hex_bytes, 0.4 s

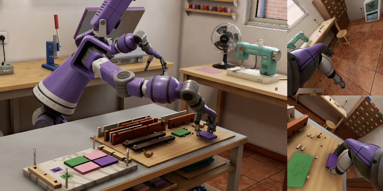R 290 618 1666, 3 100 -5, 85 0 53, 48, tips 15 14 124, 23 75 125, 6 78 125, -10 40 60. L 95 533 2518, 0 100 0, -99 0 -11, 96, tips 15 12 123, 21 -106 124, 4 -106 125, -13 -107 122. Base. Camera 654, 1 27 96, 100 -4 0

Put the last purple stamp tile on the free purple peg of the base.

7FE8017C7800800800A678008008008008008008008008008008177DF800800800800800800000800800800800800800800800800800800800800800800
